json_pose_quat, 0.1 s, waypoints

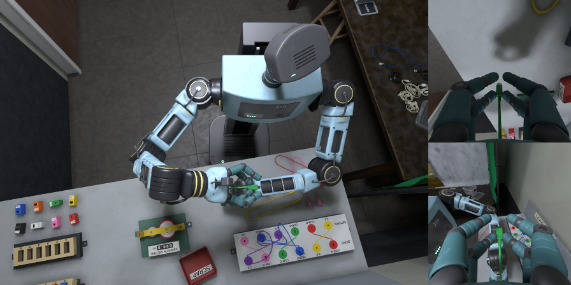R 402 -92 559, 0 91 -42, 100 0 0, 24, tips 19 -20 131, 19 20 131, -19 12 131, -19 -12 131. L 396 -140 114, 1 -27 -96, 100 0 1, 5, tips 19 12 129, 19 -9 128, -19 -13 129, -19 12 129. Base. Camera 453 -191 1209, -25 0 -97, 0 100 0
{"right": {"position": [0.402, -0.092, 0.559], "rotation": [0.379, -0.596, -0.596, -0.383], "gripper": 0.024, "thumb": [0.019, -0.020, 0.131], "index": [0.019, 0.020, 0.131], "middle": [-0.019, 0.012, 0.131], "ring": [-0.019, -0.012, 0.131]}, "left": {"position": [0.396, -0.140, 0.114], "rotation": [0.097, 0.700, 0.701, -0.093], "gripper": 0.005, "thumb": [0.019, 0.012, 0.129], "index": [0.019, -0.009, 0.128], "middle": [-0.019, -0.013, 0.129], "ring": [-0.019, 0.012, 0.129]}, "base": [0.000, 0.000, 0.000]}

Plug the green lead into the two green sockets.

{"right": {"position": [0.402, -0.093, 0.559], "rotation": [0.379, -0.596, -0.596, -0.382], "middle": [-0.019, -0.003, 0.124], "ring": [-0.019, 0.004, 0.123]}, "left": {"gripper": 0.010, "thumb": [0.019, 0.012, 0.132], "index": [0.019, -0.011, 0.131], "middle": [-0.019, -0.018, 0.131], "ring": [-0.019, 0.017, 0.131]}}
